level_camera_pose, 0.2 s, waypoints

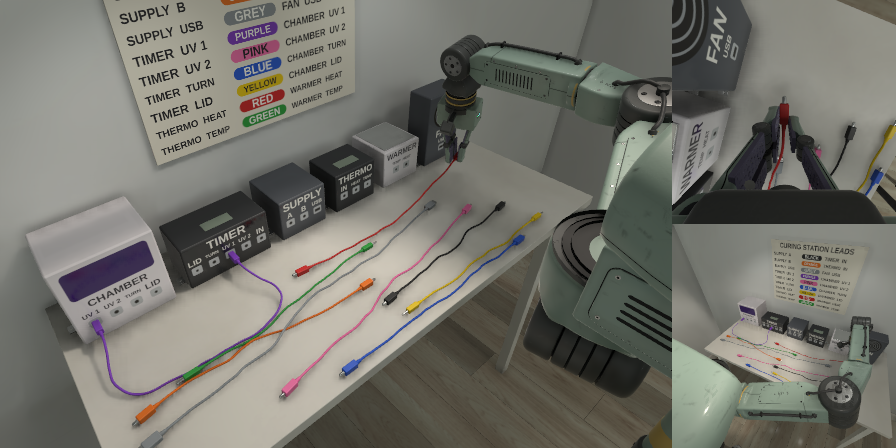R 269 557 938, 11 98 17, 85 0 -53, 11. Base. Camera 647, -2 63 77, 100 3 0
R567639484511598517585500447011 B500500500

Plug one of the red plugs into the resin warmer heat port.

R564638485507598520594500467000
